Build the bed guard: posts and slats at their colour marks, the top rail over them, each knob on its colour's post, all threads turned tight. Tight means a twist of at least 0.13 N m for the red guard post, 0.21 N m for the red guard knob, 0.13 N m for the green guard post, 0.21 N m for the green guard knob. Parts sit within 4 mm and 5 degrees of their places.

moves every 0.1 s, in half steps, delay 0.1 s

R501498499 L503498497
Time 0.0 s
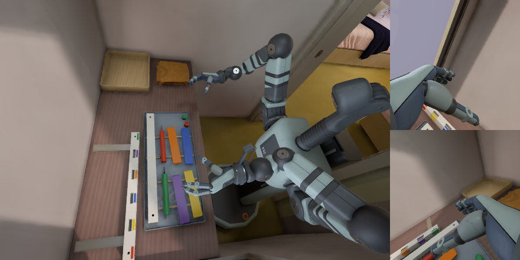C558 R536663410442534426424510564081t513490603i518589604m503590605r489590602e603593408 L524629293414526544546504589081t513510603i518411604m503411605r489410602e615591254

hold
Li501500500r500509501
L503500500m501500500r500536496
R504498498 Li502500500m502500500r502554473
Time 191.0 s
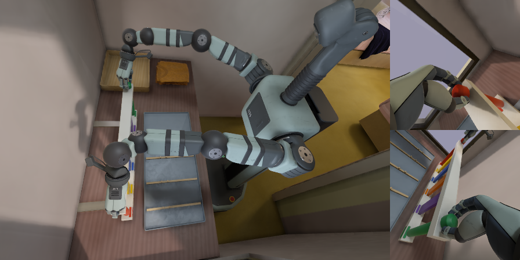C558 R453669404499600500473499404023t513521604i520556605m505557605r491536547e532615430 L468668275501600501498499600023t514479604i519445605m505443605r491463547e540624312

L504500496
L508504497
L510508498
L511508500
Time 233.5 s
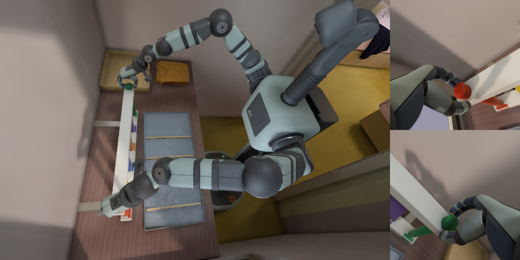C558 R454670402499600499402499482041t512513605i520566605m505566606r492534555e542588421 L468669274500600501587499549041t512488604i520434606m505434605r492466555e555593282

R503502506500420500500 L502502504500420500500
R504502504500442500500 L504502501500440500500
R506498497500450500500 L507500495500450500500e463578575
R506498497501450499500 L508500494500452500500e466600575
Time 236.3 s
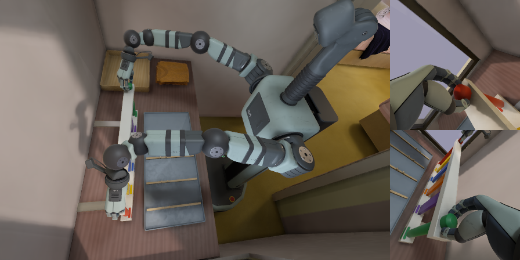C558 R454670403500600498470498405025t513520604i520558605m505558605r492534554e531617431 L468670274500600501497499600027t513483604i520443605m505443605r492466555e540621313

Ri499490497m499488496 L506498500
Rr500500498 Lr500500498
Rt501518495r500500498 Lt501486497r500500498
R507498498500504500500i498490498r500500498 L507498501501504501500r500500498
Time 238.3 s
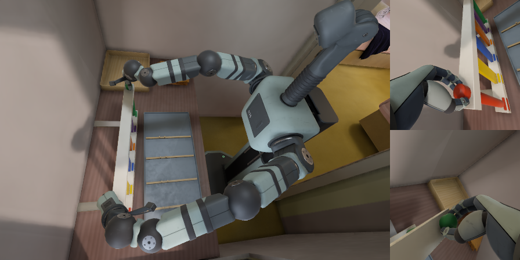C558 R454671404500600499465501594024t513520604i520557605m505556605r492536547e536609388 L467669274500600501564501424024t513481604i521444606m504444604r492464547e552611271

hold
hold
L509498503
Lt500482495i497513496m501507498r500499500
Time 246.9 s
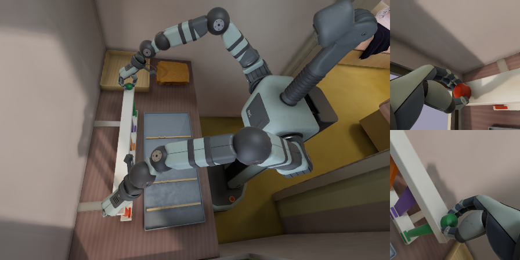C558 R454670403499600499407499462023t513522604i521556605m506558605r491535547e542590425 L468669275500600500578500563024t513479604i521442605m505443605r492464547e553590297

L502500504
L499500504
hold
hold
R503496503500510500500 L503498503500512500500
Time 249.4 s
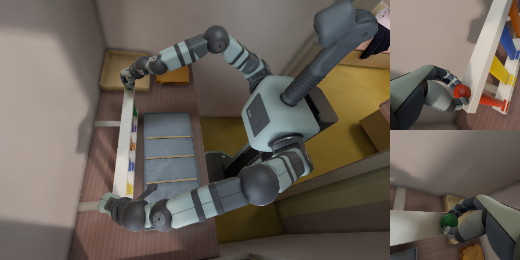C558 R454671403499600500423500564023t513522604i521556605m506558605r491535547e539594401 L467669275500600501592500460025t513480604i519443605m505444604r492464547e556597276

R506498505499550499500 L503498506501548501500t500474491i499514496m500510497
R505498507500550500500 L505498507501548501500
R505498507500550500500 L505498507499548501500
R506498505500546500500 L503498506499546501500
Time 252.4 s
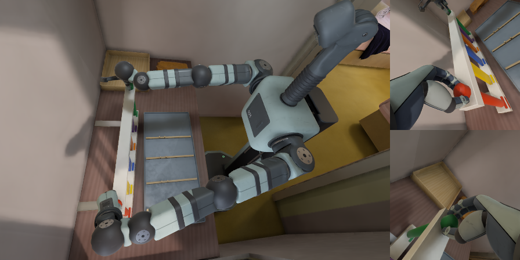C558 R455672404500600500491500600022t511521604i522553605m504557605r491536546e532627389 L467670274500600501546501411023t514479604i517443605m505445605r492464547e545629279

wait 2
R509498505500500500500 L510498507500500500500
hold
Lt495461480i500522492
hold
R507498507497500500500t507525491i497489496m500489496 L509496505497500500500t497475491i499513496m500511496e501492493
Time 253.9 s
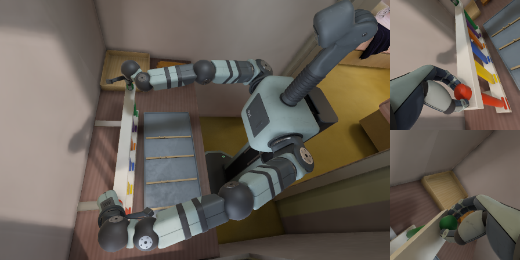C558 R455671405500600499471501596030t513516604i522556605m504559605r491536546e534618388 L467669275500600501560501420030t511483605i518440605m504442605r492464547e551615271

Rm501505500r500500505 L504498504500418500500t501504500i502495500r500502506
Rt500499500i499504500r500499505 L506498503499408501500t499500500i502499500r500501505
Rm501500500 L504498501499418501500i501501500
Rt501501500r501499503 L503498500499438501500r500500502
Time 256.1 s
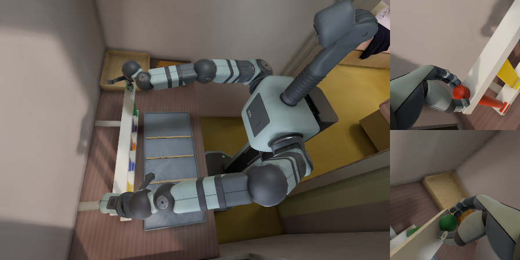C558 R455671404500600499469501595042t513512604i520566605m506566605r491533555e534618388 L467669275500600501599501488029t513482605i519441606m505440605r492466555e559593276

Li500502500m500501500
Lt501483496i499508498m500508497r500500499
Lt503468489i498514495m499514494r500500498
Lt505460481i498520492m499519491
Lt504466485i498517493m499517492r500500498
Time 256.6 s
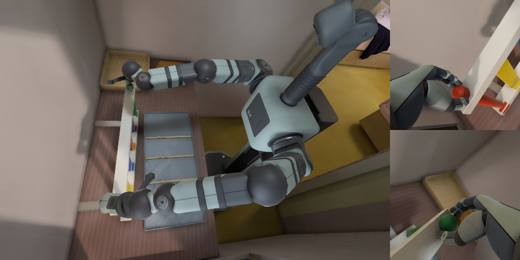C558 R455671404500600499469501595042t513512604i520566605m506566605r491533555e534618388 L467669275500600501599500488024t513479604i519444605m505442605r492466554e559593276

L501494501t502473489i498515495m500515494r500500498
L501494501t502473490r500500498
Lr500500498
L503494500500504500500r500500498
L503494500500510500500
L501494501499518501500r500500498
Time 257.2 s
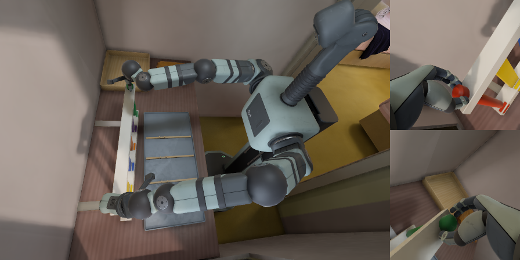C558 R455671404500600499469501595042t513512604i520566605m506566605r491533555e534618388 L467670275500600501599500487023t514479604i520444605m506443605r492466551e559593276

L501494501499526501500t501472489r500499498
L503494503500532500500t500468487i498516495m499515494
L503496503500534500500t500465484i498518494m499517493r500499499
L503496503500532500500t499462481i498520492m499518492r500499499
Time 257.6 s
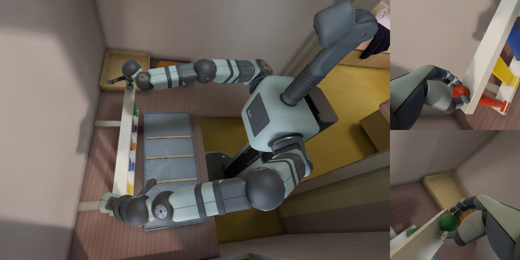C558 R455671404500600499469501595042t513512604i520566605m506566605r491533555e534618388 L467669275500600501596500471023t517479604i519444605m505444605r492466548e558595274

L504496504500532500500
L504496504500528500500t496462482
L504496504500520500500t494463482r500499499
L504496504500514500500
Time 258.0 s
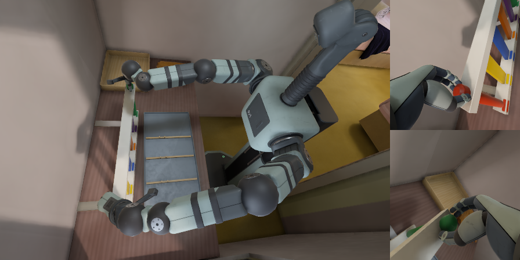C558 R455671404500600499469501595042t513512604i520566605m506566605r491533555e534618387 L467669275500600501587500451021t520479604i520444605m503446605r492465547e557600272

L504496504500512500500
L504496504500512500500t492463481
L504498504500496500500
Lt491463481
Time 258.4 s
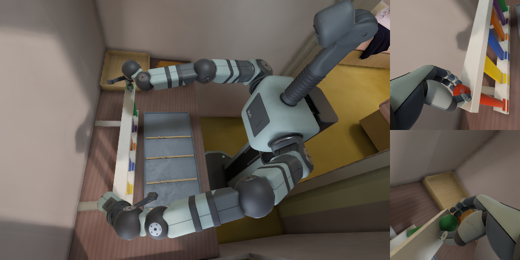C558 R455671404500600499469501595042t513512604i520566605m506566605r491533555e534618388 L467669275500600501583501444021t520479604i520444605m503446605r492464547e556602271

hold
Lt491463481
hold
R507500501 L503496503500500500500t495477493i499512497m501510496
R508500500 L503496503500490500500t499498500i500501500m500501500
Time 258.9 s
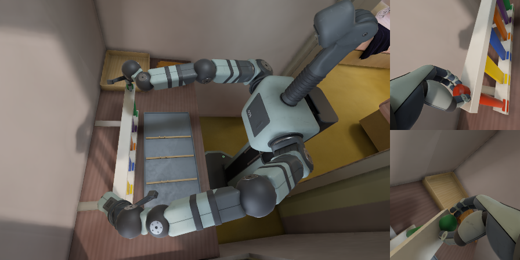C558 R455671404500600499469501595042t513512604i520566605m506566605r491533555e534618388 L467669275500600501585501448021t519479604i520444605m503445605r492464547e556601271

R508498500 L503496503499482501500t500501500i500499500m500499500
L503496503499480501500
R507498504500496500500 L503496500500480500500t500500499i500499499m500500499
R504500504500486500500 L501496501500478500500i500499500m500500499
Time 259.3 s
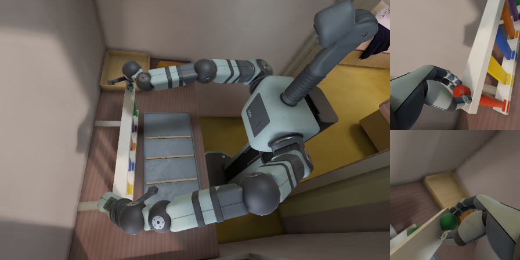C558 R455671404500600499469501595042t513512604i520566605m506566605r491533555e534617387 L467669275499600501591501458026t519482605i520442606m503443606r492464547e557598272

R505500507500472500500 L501488501500482500500t500503500i500496500m500496500
R506498505500458500500 L504472504t497506500i499492500m501491500r500501504
R507496504500448500500 L513456501500496500500t494509500i499490500m501489500
R504498501499446501500 L528440496503496503500t495510500i500489500m502489500r500501504
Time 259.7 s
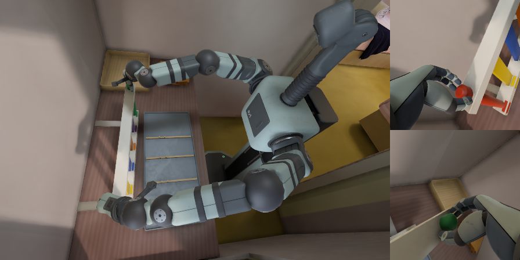C558 R455671404500600500452500588042t513512604i520566605m506566605r491533555e535607392 L467667275500600501595501468033t519485604i520438605m503439605r492464547e558595274

R504498501499456501500 L550438487509494505500t497510500i500490500m501489500r500501504
R506498500 L575446474514490508500t498508500i500492500m501491500r500501504
R504498498500494500500 L594456470519488509500r500501504
L599460472522488509500t499502500
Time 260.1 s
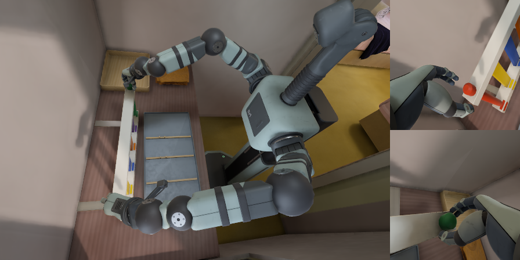C558 R456671404500600499428500570042t513512604i520566605m506566605r491533555e538596402 L476655272496600506596506473058t513496604i520426606m505426605r492466553e570586269

L599466491523486510500
L596472520525484512500
R503500506 L584482548525484512500e593498464
L562490563520488511500e563498482
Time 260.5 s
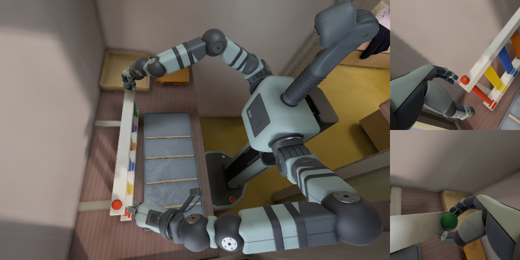C558 R456671403500600499428500570042t513512604i520566605m506566605r491533555e538596402 L496648270486597522597517485062t513498604i520424605m505423605r492466555e593580258

L545500566517490508500e518462539
L537504575517488508500e489436580
L535506589517488508500e480444580
L532506595516490509500e484468550
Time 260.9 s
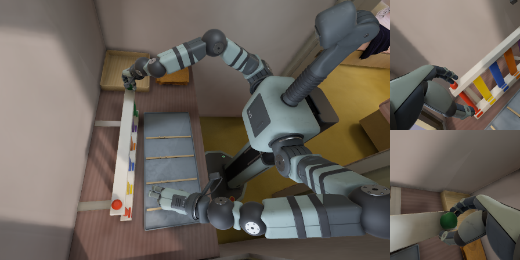C558 R456671403500600499428500570042t513512604i520566605m506566605r491533555e538597402 L506648283477592533597525497062t513498604i520424605m505423605r492466555e601573264

L527508585516490509500e485486527
L522508567513492507500
L515508546510494504500
L508504527
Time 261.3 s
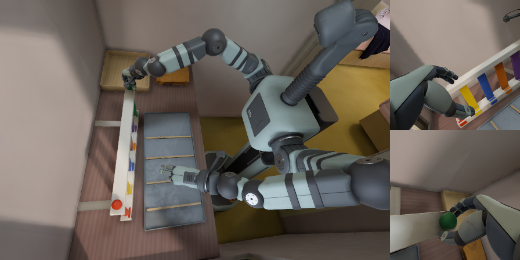C558 R456671404500600499428500570042t513512604i520566605m506566605r491533555e538596402 L512649301469586541595530507062t513498604i520424605m505423605r492466555e599568272

L505500513501500501500
hold
hold
hold
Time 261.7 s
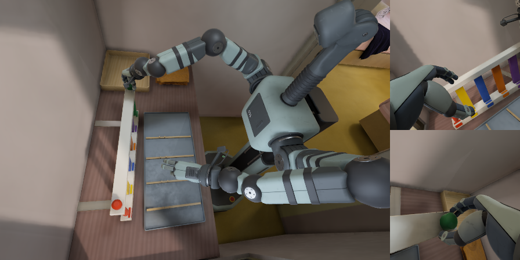C558 R456671403500600499428500570042t513512604i520566605m506566605r491533555e538597402 L512650305468585542595531509062t513498604i520424605m505423605r492466555e598568272

hold
hold
R499500501 L500500500
hold
hold
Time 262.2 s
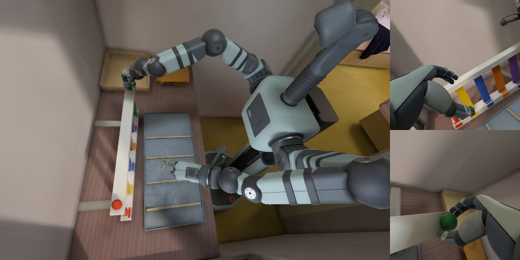C558 R455671403499600499428500570042t513512604i520566605m506566605r491533555e537597401 L512650304468585542595531509062t513498604i520424605m505423605r492466555e598568272

hold
R504498501i500499500m500499500
Rt500504501i500496500m500496500
Rt500505501i500495500m500495500
Rt500505500i500495500m500495500
Rt500505500i500494500m500495500
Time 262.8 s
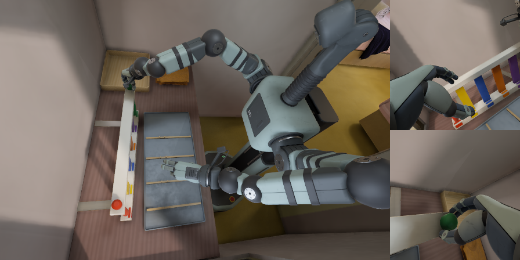C558 R455671403500600499428500570036t513515605i520563605m506563605r491533555e537597401 L512650304468585542595531509062t513498604i520424605m505423605r492466555e598568272

Rt500505500i500494500m500494500
Rt500504500i500499500m500497500
Rt500500499i499498500
Rt501516496i498491498m499492497r500500499
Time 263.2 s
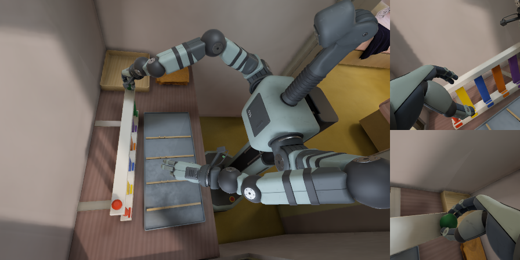C558 R455671403500600499428500570028t513519604i520559606m506559606r491533555e537597401 L512650304468585542595531509062t513498604i520424605m505423605r492466555e598568272

Rt503530489i498483495m499485494r500500498
Rt504538482i497478492m499480491r500500497
hold
Rt503534485r500500498
Rt503531486i498480493m499483493r500500498
Rt502526490i499483495m500486495r500500498
Rr500500498
Rr500501498
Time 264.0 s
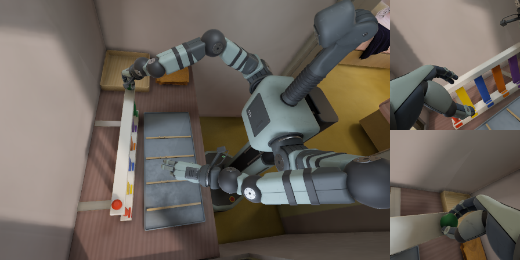C558 R455671403499600500428500570023t513522604i520558606m505557605r491533550e537597401 L512650304468585542595531509062t513498604i520424605m505423605r492466555e598568272

R504498501500504500500t502529489i498482494m500485494r500501498
R503498500500508500500t502532486i497480493m499483493
R503498500500516500500t503535483i497478492m499481491r500501498
R503498503500522500500t504537482
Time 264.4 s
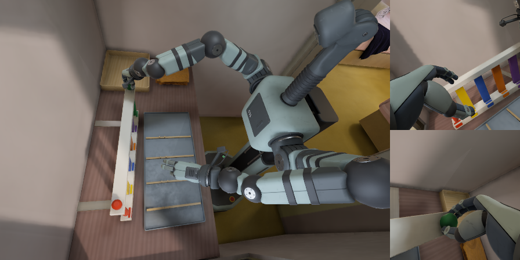C558 R455671403499600500432500573023t512522604i520557606m505557605r491534548e537598400 L512650304468585542595531509062t513498604i520424605m505423605r492466555e598568272

R503496503500528500500t504530488i498482494m499484493r500501499
R504496504500530500500t504527490i497484495m499486494r500501499
R504498504500530500500t506527490
R504498504500530500500t508530487i496483494m499484493
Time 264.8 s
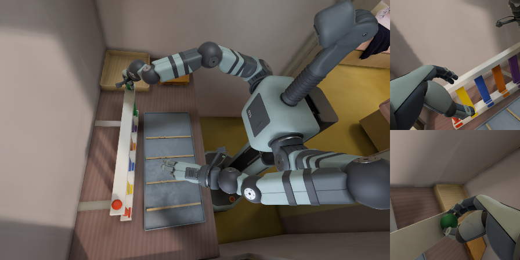C558 R455671403500600500447500585022t509522604i522556606m506557605r491536547e535604394 L512650304468585542595531509062t513498604i520424605m505423605r492466555e598568272

R506498505497530500500t510534484i496482493m499482492
R506498505499530501500t512537482i496480492m498480491
R507496504500524500500t514537482
hold
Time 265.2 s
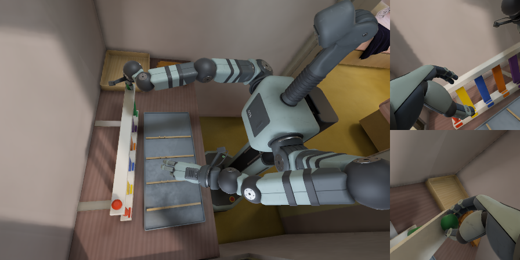C558 R455672404499600500466500594020t505523603i523554605m504557605r491536546e534617388 L512650304468585542595531509062t513498604i520424605m505423605r492466555e598568272

R507496504t516536481
R507498504500500500500
Rt517537481i493481492
hold
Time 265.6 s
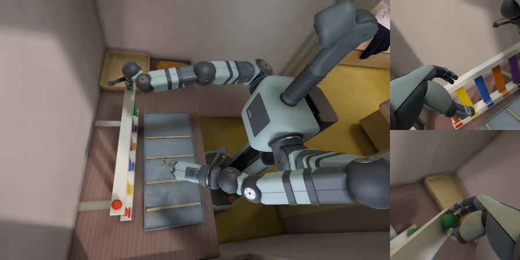C558 R455672404500600500467499595019t505523603i524554605m502556605r491536546e533620387 L512650304468585542595531509062t513498604i520424605m505423605r492466555e598568272

Rt518537481i494480491m502481491
hold
R509498505497498500500t512524491i498487495m502488495
R509498505497490500500t501504499i500497499m500498499
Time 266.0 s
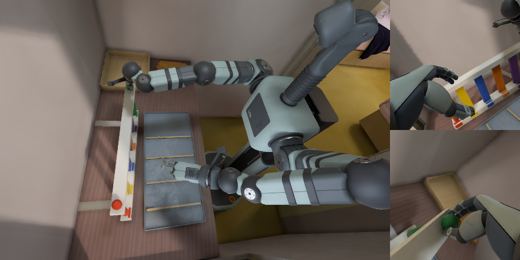C558 R455672403500600500467500594021t507523604i519556605m503556605r491536546e533620387 L512650304468585542595531509062t513498604i520424605m505423605r492466555e598568272

R507498507499482499500t499500500i501500500m499500500
R507498507500478500500t499500500m499501500
R509498505500478500500t499500500i499500500m499501500
R509498505499478499500i499501500m499502500
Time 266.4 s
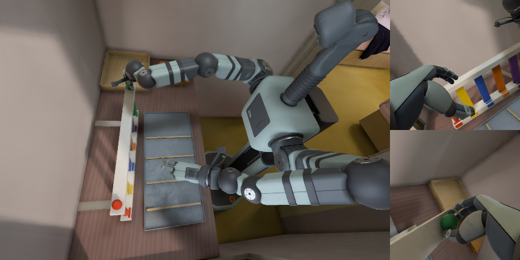C558 R455671404499600499455500589025t506520604i520557605m502557605r491536546e534613391 L512650304468585543595531509062t513498604i520424605m505423605r492466555e598568272

R507490504499480499500t499498499i499504500m499504500
R504474501t503493500i500507500m501508500r500499504
R503458494497492503500t505490500i500511499m503510500r500498505
R503454476495484506500t505490501i500511500m503512500r500498506
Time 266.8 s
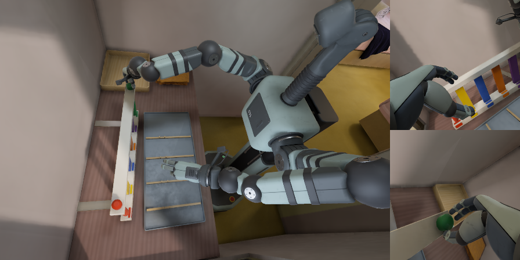C558 R455668404500600499445501584035t507516604i520563606m501563605r491535548e535604396 L512650305468585542595531509062t513498604i520424605m505423605r492466555e598568272

R507462460489472509500t504490501i500510500m503512500r500499505
R512482443483458512500t502492500i500507500m502509500r500500504
R514496432478450515500
R516504424477448516500t501497500m500501500
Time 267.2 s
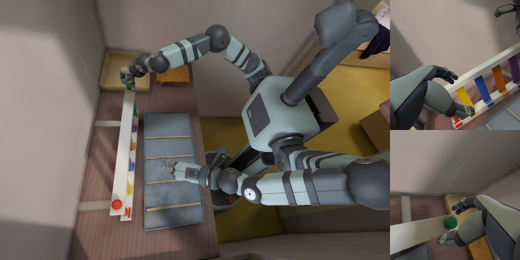C558 R456662393494599489427503568058t512505604i520575605m505576605r491534554e539593403 L512650304468585543595531509062t513498604i520424605m505423605r492466555e598568272

R513506422477448516500t501499500m500499500
R513508422477448516500
R511506423477446516500
R513504425477446516500
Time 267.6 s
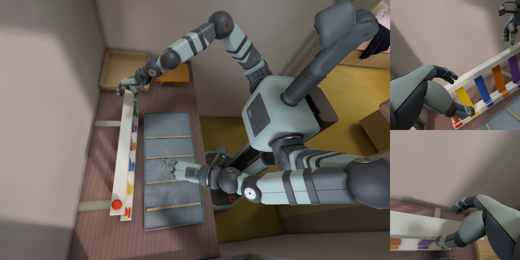C558 R459662376489595470407501536060t513503604i520576605m505576605r491534555e542588415 L512650304468585542595531509062t513498604i520424605m505423605r492466555e598568272

R511506426477448516500
R510510427478450515500
R507516436482458513500
R504526452488474510500
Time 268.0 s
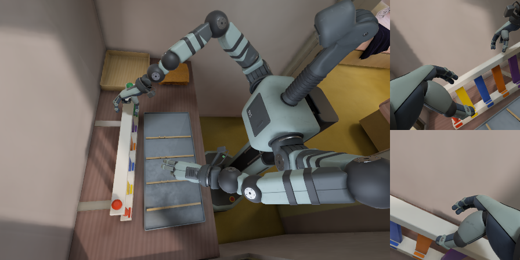C558 R461664360494588452400493500060t513503604i520576605m505576605r491534555e540592423 L512650305468585542595531509062t513498604i520424605m505423605r492466555e598568272

R503534467493488505500
R503538479
R502536486
R501534487
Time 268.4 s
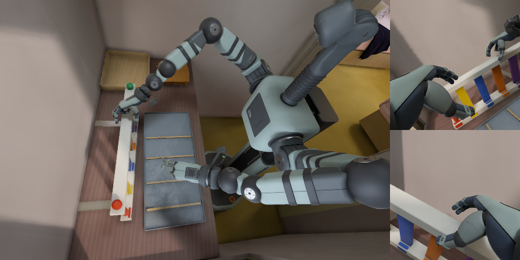C558 R461671353495585448401490492060t513503604i520576605m505576605r491534555e536598422 L512650304468585542595531509062t513498604i520424605m505423605r492466555e598568272

R501526490
hold
hold
R503498503
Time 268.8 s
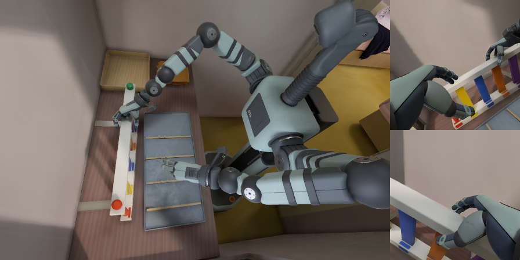C558 R461675351495585448401490492060t513503604i520576605m505576605r491534555e534602420 L512650304468585542595531509062t513498604i520424605m505423605r492466555e598568272

hold
Rt500504500i500497500m500497500
R501500501t500506500i500495500m500495500
Ri500495500m500495500
Rt500505500i500495500m500495500
Rt500505500i500495500m500495500
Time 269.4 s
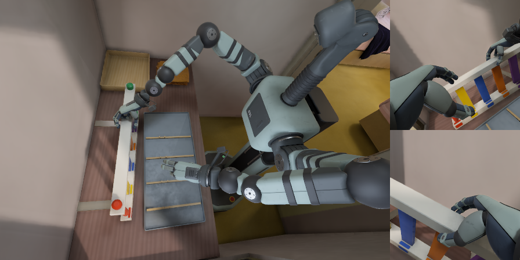C558 R460676351495585448401490492050t513508604i520571605m505571605r491534555e534602420 L512650304468585542595531509062t513498604i520424605m505423605r492466555e598568272

Rt500505500i500495500m500495500
Rt500504500i500495500m500495500
Rt500504500i501500500m500498500
R504500501t500502500i500499500
Rt501513498i499494499m500494498r500500499
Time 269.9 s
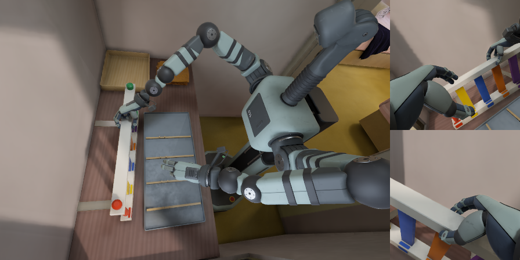C558 R460676351495585448401490492041t513513604i520567605m505566606r491534555e534602420 L512650304468585542595531509062t513498604i520424605m505423605r492466555e598568272

Rt502523495i499487498m500488497r500500498
Rt502527493i499485498m500485496
Rr500500498
Rt502527492i498484497m499484495r500500498
Rr500500498
Rr500500498
hold
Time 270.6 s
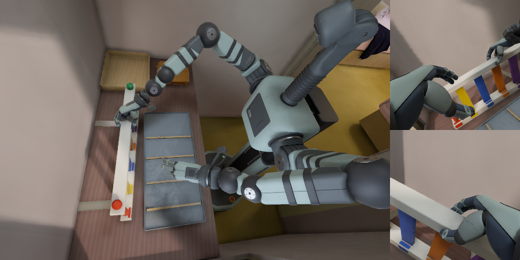C558 R460676351495585448401490492038t513516604i519566605m505565605r491534551e534602420 L512650304468585542595531509062t513498604i520424605m505423605r492466555e598568272

Ri499484497r500500498
hold
Rr500501498
R503500497
R507500487
R508500474m500485496r500501498e494512486
R511500459499498501500e493512478
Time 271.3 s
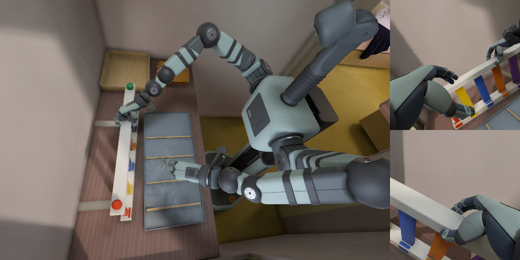C558 R460676351495585448401490493038t512516604i519566605m504565605r491535548e534602419 L512650305468585542595531509062t513498604i520424605m505423605r492466555e598568272

R513500444
R513500439500496500500
R515500437
R515500440
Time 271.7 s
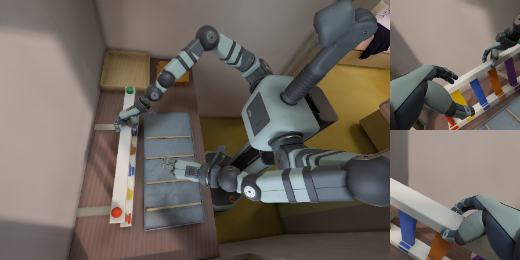C558 R462676343495585448401490492038t512515604i519566605m504565605r491536547e534603414 L512650305468585542595531509062t513498604i520424605m505423605r492466555e598568272

R515500443
R513500444
R513500444
R513500441
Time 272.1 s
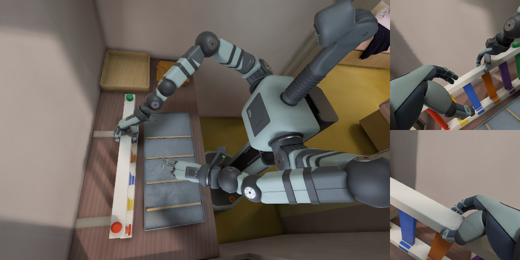C558 R464676333496585448401490491038t512515604i519566605m504565605r491536547e533604407 L512650305468585542595531509062t513498604i520424605m505423605r492466555e598568272

R513500441
R514500447
R514500456
R513500463499496501500
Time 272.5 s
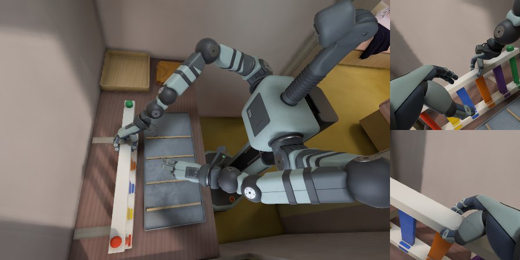C558 R465676323496585448401490491038t512515604i519566605m504565605r491536547e534605399 L512650305468585542595531509062t513498604i520424605m505423605r492466555e598568272

R509500473
R506500481
hold
R507500490
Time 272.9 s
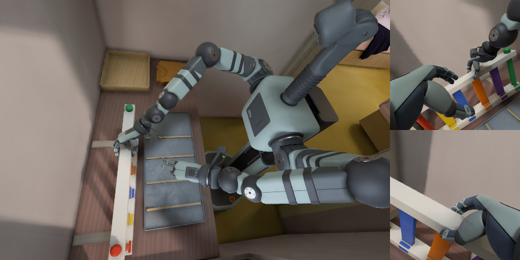C558 R466676319496585448401489490038t512515604i519566605m504565605r491536547e534606396 L512650305468585542595531509062t513498604i520424605m505423605r492466555e598568272

hold
R503498500500500500500
hold
hold
hold
